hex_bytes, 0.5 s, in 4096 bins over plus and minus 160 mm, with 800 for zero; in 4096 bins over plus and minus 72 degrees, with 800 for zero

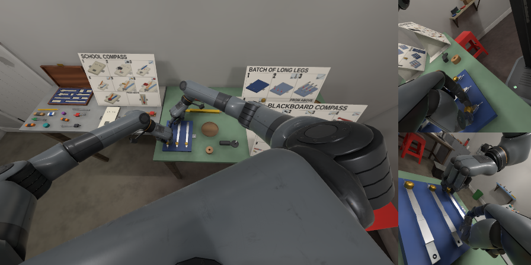R -127 675 442, -12 99 -8, -84 -15 -52, 0, tips 35 77 94, 30 110 121, 6 40 65, -13 38 59. L -172 664 301, 0 100 0, -100 0 7, 1, tips 17 -34 123, 24 -57 124, 6 -45 63, -14 -43 56. Base. Head -24 61. Camera 696, 0 88 48, 100 0 0

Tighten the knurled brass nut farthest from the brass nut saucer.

800800800800800800FFF8008008008008008008008008008008008008047FE8007F6805894FFF800800800800800800800800800800800800800800800800800
